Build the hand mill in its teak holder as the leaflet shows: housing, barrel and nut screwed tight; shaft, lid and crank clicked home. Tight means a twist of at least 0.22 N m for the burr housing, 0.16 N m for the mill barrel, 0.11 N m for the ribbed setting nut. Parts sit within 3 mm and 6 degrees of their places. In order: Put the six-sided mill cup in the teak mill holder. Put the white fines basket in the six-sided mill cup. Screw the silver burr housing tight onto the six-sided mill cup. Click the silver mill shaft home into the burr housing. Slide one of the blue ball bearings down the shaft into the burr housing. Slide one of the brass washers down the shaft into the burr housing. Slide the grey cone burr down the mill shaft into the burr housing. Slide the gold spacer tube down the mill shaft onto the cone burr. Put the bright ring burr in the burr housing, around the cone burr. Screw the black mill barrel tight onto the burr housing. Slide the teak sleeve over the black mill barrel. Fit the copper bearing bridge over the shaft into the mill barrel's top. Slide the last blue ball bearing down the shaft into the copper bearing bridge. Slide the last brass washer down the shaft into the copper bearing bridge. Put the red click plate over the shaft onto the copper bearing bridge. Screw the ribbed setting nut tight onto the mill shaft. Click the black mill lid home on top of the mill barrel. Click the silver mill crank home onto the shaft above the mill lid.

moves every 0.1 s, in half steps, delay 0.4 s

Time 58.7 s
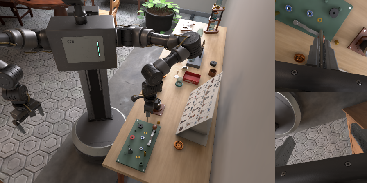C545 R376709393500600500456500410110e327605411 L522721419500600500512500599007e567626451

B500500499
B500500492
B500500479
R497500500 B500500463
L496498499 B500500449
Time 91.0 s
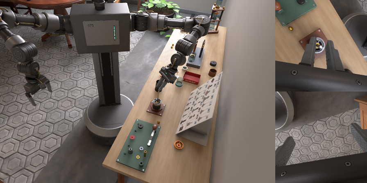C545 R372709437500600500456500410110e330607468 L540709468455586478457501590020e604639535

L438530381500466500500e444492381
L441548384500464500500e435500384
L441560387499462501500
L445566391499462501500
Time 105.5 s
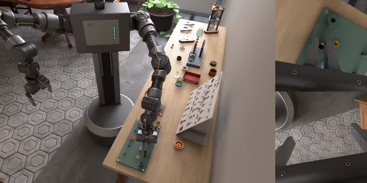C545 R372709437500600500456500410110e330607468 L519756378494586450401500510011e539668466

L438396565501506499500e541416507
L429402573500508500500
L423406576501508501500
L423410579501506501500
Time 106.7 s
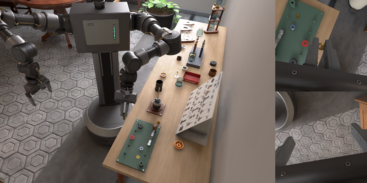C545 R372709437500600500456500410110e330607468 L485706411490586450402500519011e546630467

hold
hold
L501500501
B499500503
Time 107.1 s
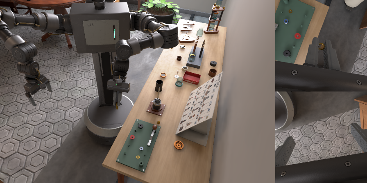C545 R372709437500600500456500410110e330607468 L478699417490586451402500520011e542624467

B498500513
B495500528
B492500544
R506498500 L507500501 B489499556
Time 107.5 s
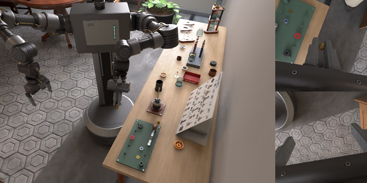C545 R373709436500600500456500410110e330607468 L479699417490586451402500520011e542624467

R507496501 B488499566
R504498501 B486499573
L500500503 B485499577
R500500500 B485499578
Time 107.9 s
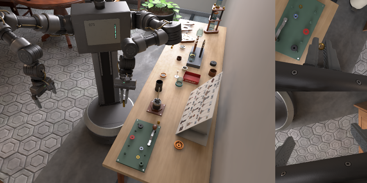C545 R386709432500600500467500406110e340607459 L494699425495587450400500509011e552624482

L500498503 B486499576
B487499570
B489499561
B491499551
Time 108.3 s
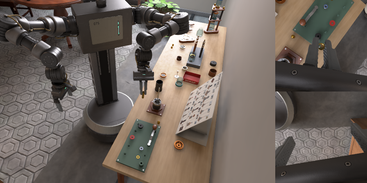C545 R418709428500600500490500400110e364607444 L524699448507587450401500484011e565624513

R496500499 L497500497 B493500537
L497500497 B495500523
R496500499 L496500496
R494500500
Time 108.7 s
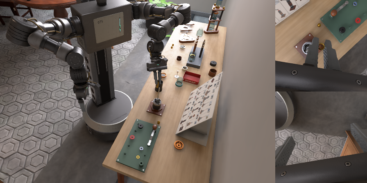C545 R439709430500600500506500400110e386607436 L540699465515586452405499470011e571624540

L497500497
hold
R501500501
hold
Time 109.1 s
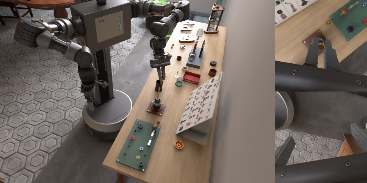C545 R443709431500600500510500400110e390607435 L544699470517586453406499466011e572624546

hold
hold
L493520493500510500500
L490538487500520500500
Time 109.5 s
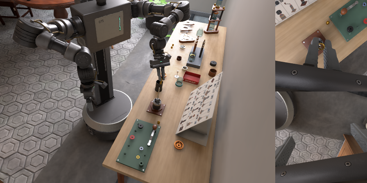C545 R443709431500600500510500400110e390607435 L543699470517586453406500466011e572624546

L493538490500518500500
L497518494
L499504499
hold
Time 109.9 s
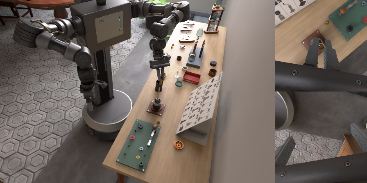C545 R443709431500600500510500400110e390607435 L542703469514587452404500472011e572627545

L499500501
hold
hold
L501504501
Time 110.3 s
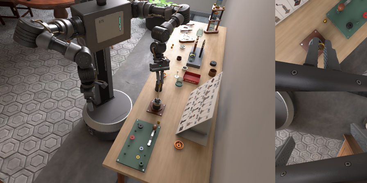C545 R443709431500600500510500400110e390607435 L542705468512586451403500475011e573629545

L499508501501500499500
L499514501
L500516500
L501520501
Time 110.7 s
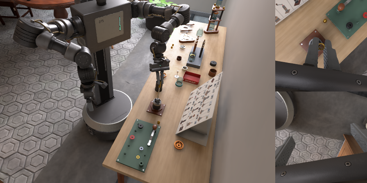C545 R443709431500600500510500400110e390607435 L542706468512587451403500475011e573630545

L501520501
L501526501
L500532500
L499548501
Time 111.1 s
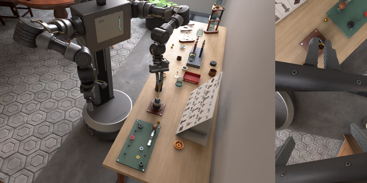C545 R443709431500600500510500400110e390607435 L542709468513587452403500475011e573632545

L500560500
L501572501
L501572501
L499562501
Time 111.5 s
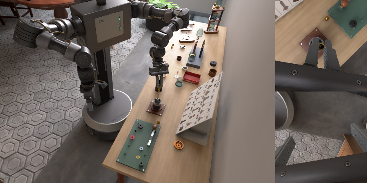C545 R443709431500600500510500400110e390607435 L542717468513587452403500475011e573636544

L500546500
L500524500
hold
hold
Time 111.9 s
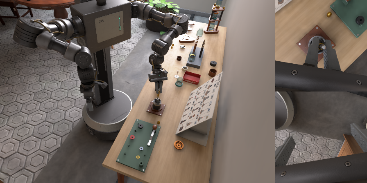C545 R443709431500600500510500400110e390607435 L542729468513587452403500475011e573647543

L500502500500500500511
hold
hold
L500498500
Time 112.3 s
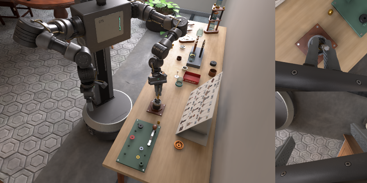C545 R443709431500600500510500400110e390607435 L542732468513587452403500475011e573649543

L500492500
L500462500e500468500
L500426500e500440503
L500392500e500418506
L506380506500498500500e501414513
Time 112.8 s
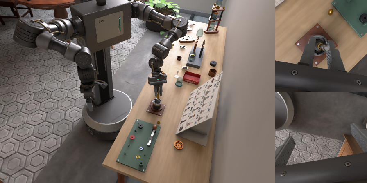C545 R443709431500600500510500400110e390607435 L542732468513587452403500475022e573649543

L537394526500490500500
L571432551501480501500
L593472577501472501500
L597500592500468500533
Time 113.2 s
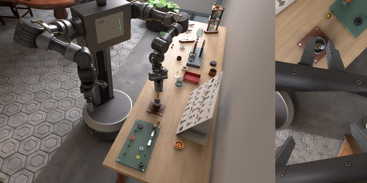C545 R443709431500600500510500400110e390607435 L542717468513587452403500475022e573635545

L592520604500464500500e546502581
L586526606500462500500
L582532608501458499500e531490571
L580536606501456499500e525490565
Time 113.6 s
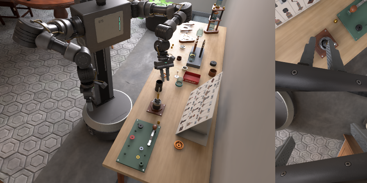C545 R443709431500600500510500400110e390607435 L555705479519587454408500462022e581629558

L580538609501454499500
L577540612500452500500e520504559
L575542615500452500500e517502559
L570542613500454500500e515510558
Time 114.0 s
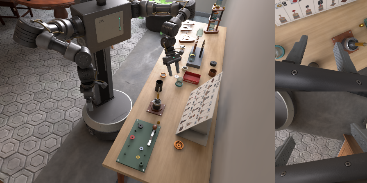C545 R443709431500600500510500400110e390607435 L572710500531587460421500439055e588628573

L568544613503454500500e518522567
L566546615503454500500e517528571
L566546615501456499500e514532576
L562548616500460500500
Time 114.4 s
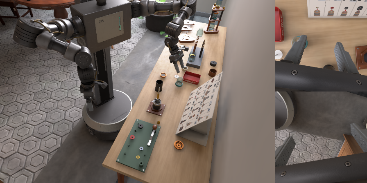C545 R443709431500600500510500400110e390607435 L587718523542586472445500417055e592630586

L559548616500464500500
L555548618500466500500
L551550616501470499500
L542548610501476499500
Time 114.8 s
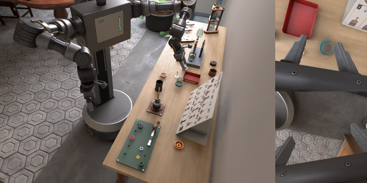C545 R443709431500600500510500400110e390607435 L600727545548587486472500404055e594636601

L531542596e483540602
L518532575e480532590
L508520545e484522558
L503510520e494506525
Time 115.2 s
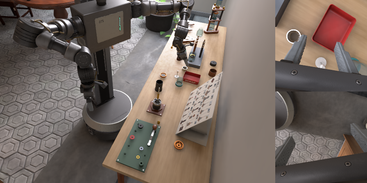C545 R443709431500600500510500400110e390607435 L610737568550587497494500400055e594644620

L500504503500500500500
L499500499
hold
hold
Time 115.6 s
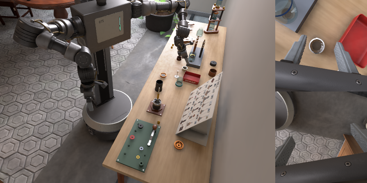C545 R443709431500600500510500400110e390607435 L613743582550587499498500400055e590649633

L500500500
L499514499500496500494
L497538497500488500500
L496562499500482500500e510536459
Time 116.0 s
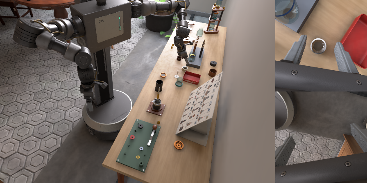C545 R443709431500600500510500400110e390607435 L613743582550587499498501400055e590648633

L497574500500480500500e509546458
L497570500499484499500
L497556500
L499534501
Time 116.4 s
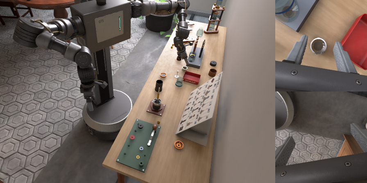C545 R443709431500600500510500400110e390607435 L613748582550587502503500400049e592652628

hold
hold
hold
L499500499500500500488
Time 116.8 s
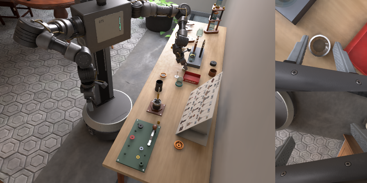C545 R443709431500600500510500400110e390607435 L612761582550586506512500401049e592659623

hold
hold
hold
hold
